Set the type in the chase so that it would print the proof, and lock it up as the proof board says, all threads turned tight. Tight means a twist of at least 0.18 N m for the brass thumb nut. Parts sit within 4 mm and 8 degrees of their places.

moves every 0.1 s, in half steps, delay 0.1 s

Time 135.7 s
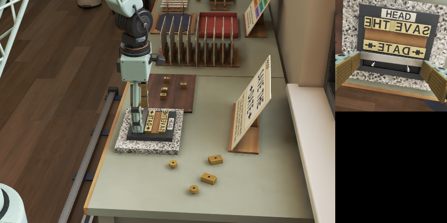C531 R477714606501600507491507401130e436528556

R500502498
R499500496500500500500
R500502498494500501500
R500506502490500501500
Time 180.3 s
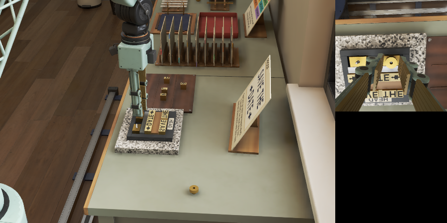C531 R476711616500600500503500600034e433530563

R500500500500420500500
R500500500500422500500
R500500500500440500500
R500500500500466500500
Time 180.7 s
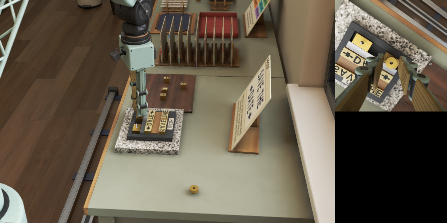C531 R476711616500600500457500590034e433530563

R500500500500486500500
hold
hold
R500500500500500500485
hold
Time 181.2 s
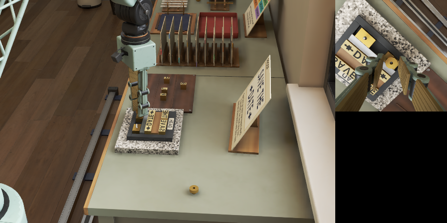C531 R476711616500600500451500587034e433530563

hold
hold
hold
hold
R500500498500536500494
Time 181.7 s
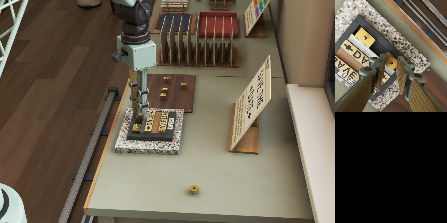C531 R476711617500600500451500587023e433530563

R500500498500570500500
R500500498500580500500
R500500500500582500500
R500500500500582500500
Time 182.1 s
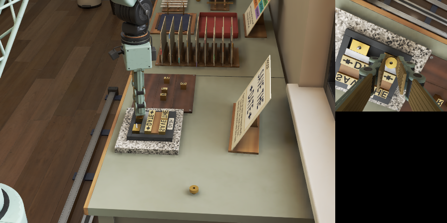C531 R476711616500600500497500600023e433530563

R500500500500582500500
R500500500500582500500
R500500500500580500500
R500500500500580500500
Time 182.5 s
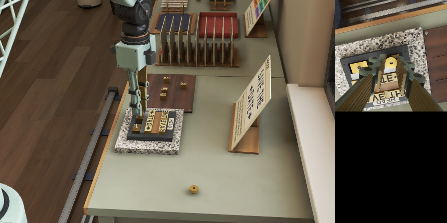C531 R476711616500600500556500583023e433530563

R500500500500582500500
R500500500500582500500
R500500500500580500500
R500500500500580500500
